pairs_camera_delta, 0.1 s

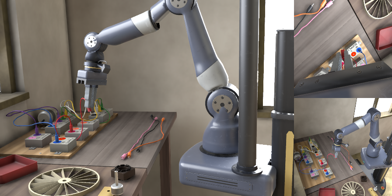R -208 23 1352, -12 99 9, -55 1 -83, 11. Base. Camera 458, -4 -98 -20

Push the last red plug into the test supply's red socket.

position x=-31 y=+1 z=+0 rotation rx=+5.0 ry=-5.4 rz=+5.2 grip=-11 | base forward=+0 left=+0 turn_left=+0.0
